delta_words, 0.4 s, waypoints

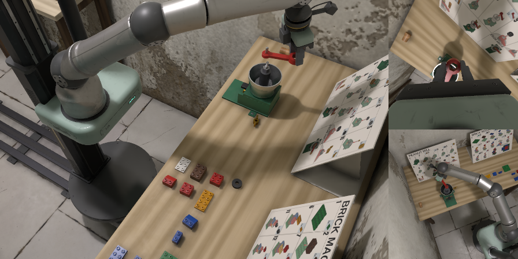R 274 752 788, 17 98 3, 23 -1 -97, 34. Camera 1765, -2 82 58, 100 3 0

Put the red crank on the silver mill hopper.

R left 36 away 1 ccw 36 close 10
